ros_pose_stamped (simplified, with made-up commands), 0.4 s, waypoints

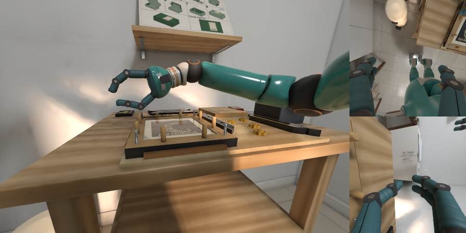R 525 -13 912, -1 95 -31, 0 31 95, 19, tips 0 -19 145, 12 17 147, -12 16 146. L 359 192 1070, 0 0 -100, 0 -100 0, 126, tips 0 75 145, 12 -74 147, -12 -74 147. Base. Camera 178 -34 926, 91 -36 -22, -37 -93 0
right_pose: {position: {x: 0.5255, y: -0.0130, z: 0.9118}, orientation: {x: 0.001, y: -0.809, z: -0.588, w: 0.004}}
right_gripper: {position: 0.0185}
right_thumb: {thumb_x: 0.0000, thumb_y: -0.0191, thumb_z: 0.1455}
right_index: {index_x: 0.0115, index_y: 0.0171, index_z: 0.1471}
right_middle: {middle_x: -0.0115, middle_y: 0.0160, middle_z: 0.1463}
left_pose: {position: {x: 0.3593, y: 0.1922, z: 1.0697}, orientation: {x: 1.000, y: 0.000, z: 0.000, w: 0.000}}
left_gripper: {position: 0.1261}
left_thumb: {thumb_x: 0.0000, thumb_y: 0.0751, thumb_z: 0.1454}
left_index: {index_x: 0.0115, index_y: -0.0740, index_z: 0.1466}
left_middle: {middle_x: -0.0115, middle_y: -0.0740, middle_z: 0.1466}
base: {forward: 0.0000, left: 0.0000, turn_left: 0.000}

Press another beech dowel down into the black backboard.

right_pose: {position: {x: 0.5226, y: -0.0096, z: 0.8944}, orientation: {x: -0.002, y: -0.810, z: -0.587, w: 0.003}}
right_gripper: {position: 0.0178}
right_thumb: {thumb_x: 0.0000, thumb_y: -0.0181, thumb_z: 0.1452}
right_index: {index_x: 0.0115, index_y: 0.0168, index_z: 0.1468}
right_middle: {middle_x: -0.0115, middle_y: 0.0161, middle_z: 0.1462}
left_pose: {position: {x: 0.3593, y: 0.1914, z: 1.0691}, orientation: {x: 1.000, y: 0.000, z: 0.000, w: 0.000}}
base: {forward: -0.0004, left: 0.0000, turn_left: 0.000}
